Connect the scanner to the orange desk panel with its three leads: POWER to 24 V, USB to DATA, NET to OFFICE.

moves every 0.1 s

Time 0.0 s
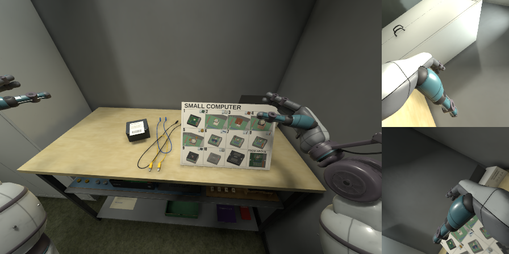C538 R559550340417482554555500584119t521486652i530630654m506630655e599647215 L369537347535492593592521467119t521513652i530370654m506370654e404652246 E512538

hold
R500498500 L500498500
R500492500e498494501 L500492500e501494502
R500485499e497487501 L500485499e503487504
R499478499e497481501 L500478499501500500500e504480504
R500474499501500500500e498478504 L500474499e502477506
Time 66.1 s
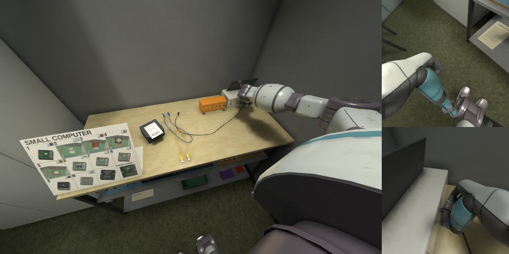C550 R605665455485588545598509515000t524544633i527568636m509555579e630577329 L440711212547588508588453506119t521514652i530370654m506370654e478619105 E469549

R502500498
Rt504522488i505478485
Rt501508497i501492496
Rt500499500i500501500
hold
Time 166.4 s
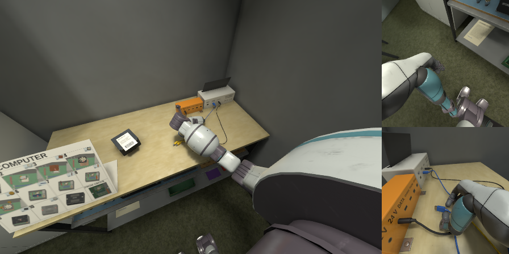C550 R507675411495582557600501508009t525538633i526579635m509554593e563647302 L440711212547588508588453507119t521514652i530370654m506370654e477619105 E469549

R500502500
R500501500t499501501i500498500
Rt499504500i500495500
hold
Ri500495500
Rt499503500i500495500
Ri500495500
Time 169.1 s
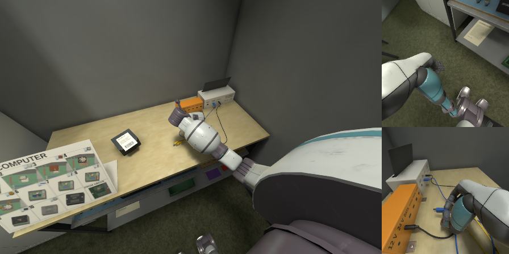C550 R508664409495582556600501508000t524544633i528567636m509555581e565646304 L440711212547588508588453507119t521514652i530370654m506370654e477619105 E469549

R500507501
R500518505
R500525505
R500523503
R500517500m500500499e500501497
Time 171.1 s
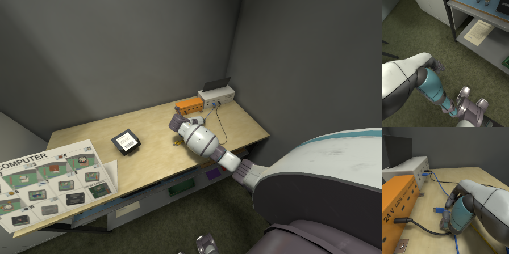C550 R509675410501583556599494508002t525541631i527574633m509553589e564646303 L440711212547588508588453507119t521514652i530370654m506370654e477619105 E469549

Rm500500503
Ri499505502
Rm500501501
hold
R500502500
R500502499t500503500i500498500
R500502499t500506500i501495500
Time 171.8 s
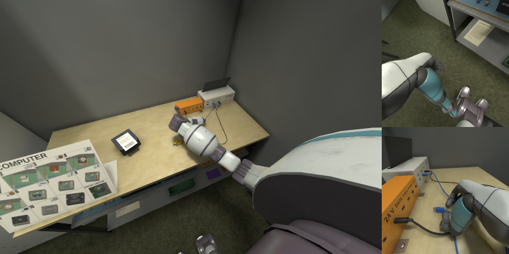C550 R509675410501582557599494508009t525538633i526579635m509554593e564646303 L440711212547588508588453507119t521514652i530370654m506370654e477619105 E469549

hold
Ri500495500
Ri500495500
Rt499501500i500495500
Rt499502500i501495500
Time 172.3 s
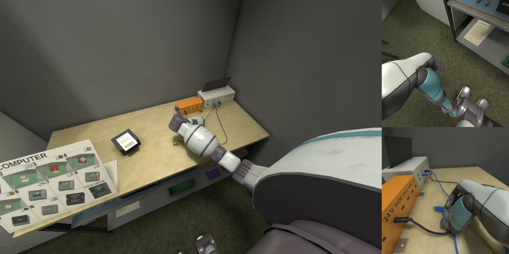C550 R509675410501583556599494508000t525543633i527571635m509554593e564646303 L440711212547588508588453507119t521514652i530370654m506370654e477619105 E469549

Rt499503500i501495500
Rt499504500i500499500
Rt499499500i500499499
Rt500503499i501496498m500500499
Ri501495498m500500496
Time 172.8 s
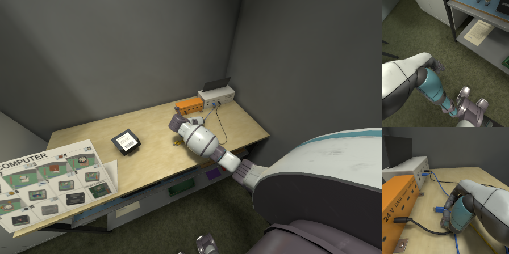C550 R509675410501583556599494508000t525544633i527569636m509554593e564646303 L440711212547588508588453507119t521514652i530370654m506370654e477619105 E469549

Rt500504499i501495498
Rt500505498i500495497m500500496
Ri501495497m500500496
Rt500506497i501494497m500500496
Rm500500496
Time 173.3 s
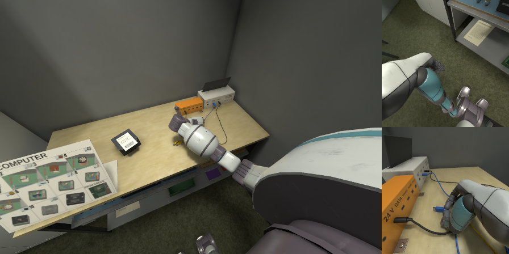C550 R509675410501583556599494508000t525545633i528567635m509555586e564646303 L440711212547588508588453507119t521514652i530370654m506370654e477619105 E469549

Rt500507497i501494497m500500496
Rm500500496
hold
Rm500500497
R500499500t501508497i502493497m500501497
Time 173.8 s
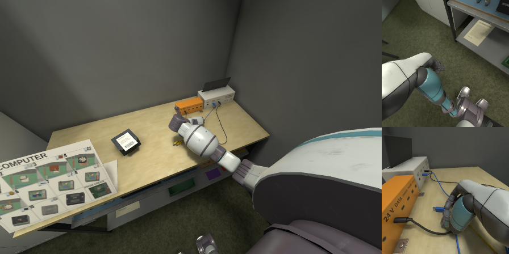C550 R509675410501583556599494508000t524545633i528567635m509555581e564646303 L440711212547588508588453507119t521514652i530370654m506370654e477619105 E469549

R500496500
R500491501t501507497i501493497
R500486502t501505498i500495498
R499483503t500504498i499496498
R499482504i500496498e499496509
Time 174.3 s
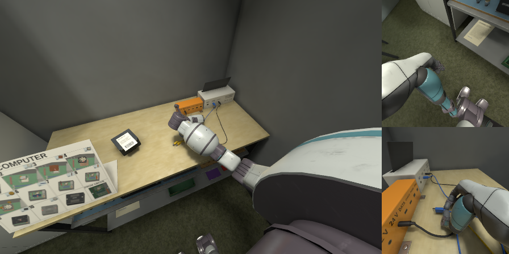C550 R509670410501583556599494508000t524545633i528567636m509556579e564646304 L440711212547588508588453507119t521514652i530370654m506370654e477619105 E469549

R499485503m500500501e500496508
hold
hold
hold
hold
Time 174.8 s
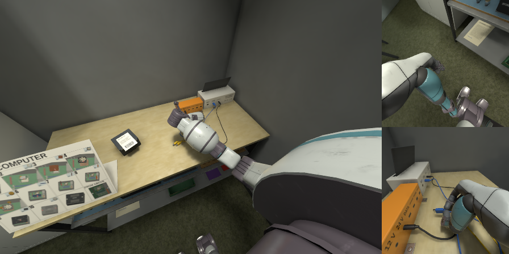C550 R508666411501583556599494508000t524545633i528567635m509556580e564645306 L440711212547588508588453507119t521514652i530370654m506370654e477619105 E469549

R499498502499501504500
R499496504498501509500t501505498
R497495507496501515500
R496496507494501518500i501495498m500500499
R494496508494502519500i501496498e491502498
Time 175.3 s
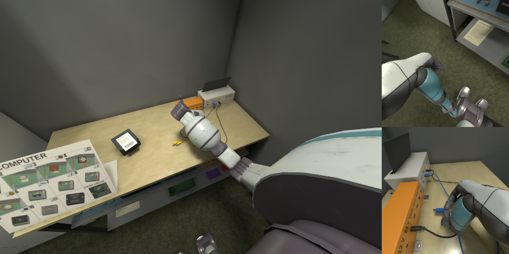C550 R506664413484584551599515506000t524545634i528567636m509556579e561646305 L440711212547588508588453507119t521514652i530370654m506370654e477619105 E469549

R495497507494502519500t501506497i501495497e492502498
R495498506494502519500t501507497i501494497e492503496
R496498505494501520500t501508496i501493496e491504495
R496497505494501520500t501509496i501492496e491504495
R497498504494501519500t501508497i501493497e490504494
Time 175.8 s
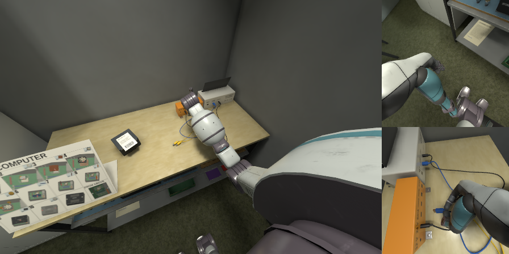C550 R503663416458579543588547499000t524545634i528566635m509556579e557647303 L440711212547588508588453507119t521514652i530370654m506370654e477619105 E469549

R497498503494502519500t502509496i502492496e490503495
R497498503494502519500t501508496i501493496
R498499503494501519500t501507497i501494497
R499498503494501519500t501505498i501495498
R499498502494501520500
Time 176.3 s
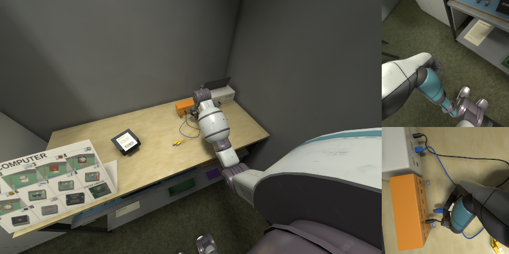C550 R501662417434566537568573491000t524545634i528566636m509556579e552649300 L440711212547588508588453507119t521514652i530370654m506370654e477619105 E469549

R499499502494502520500t501506497i501495497e501501498
R499500502494501519500e511499501
R501499503494501519500t501507497i500494497
R501499503494501519500i501493497e503500499
R500501503494502519500t502509496i502493496e509500500
